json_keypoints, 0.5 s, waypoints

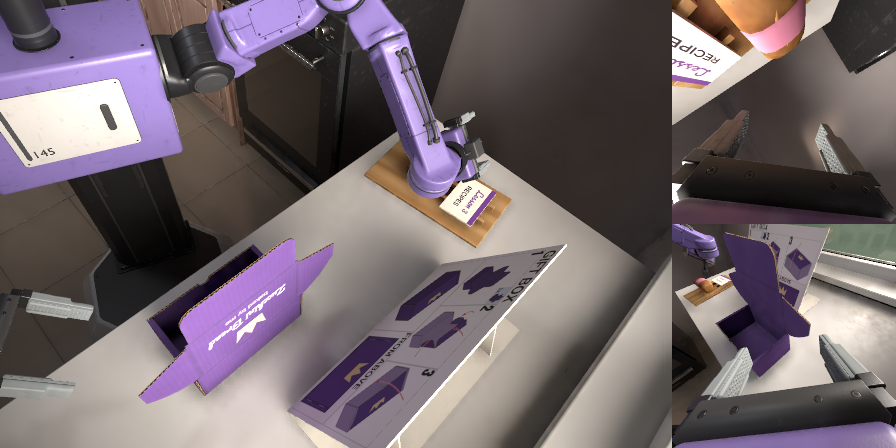R 524 -42 222, 29 81 -50, 95 -29 8, 94. L 330 721 153, -44 83 -35, -75 -13 65, 94. Base. Camera 825 149 828, -49 27 -83, 39 92 7
{"right": {"points": [488.9, -140.1, 282.7, 469.7, -25.6, 218.1, 578.3, -59.2, 226.9]}, "left": {"points": [382.7, 622.0, 195.3, 287.1, 714.2, 190.2, 372.9, 728.5, 116.5]}, "base": [0.0, 0.0, 0.000]}

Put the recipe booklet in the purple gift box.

{"right": {"points": [489.1, -140.1, 282.6, 469.8, -25.6, 218.0, 578.4, -59.2, 226.8]}, "left": {"points": [406.9, 688.6, 224.9, 306.3, 703.2, 139.5, 409.4, 729.8, 98.6]}}
